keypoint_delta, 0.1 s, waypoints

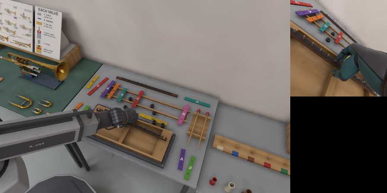R -88 949 618, 0 100 0, 44 0 90, 32, tips 15 24 121, 23 71 123, 6 70 122, -9 31 78, -18 32 69. Base. Camera 1000, 0 76 65, 100 -1 0

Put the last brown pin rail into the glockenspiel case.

R500490499502500505499500497t501503499i500499500m500500500r500500499l500500500 B500500500
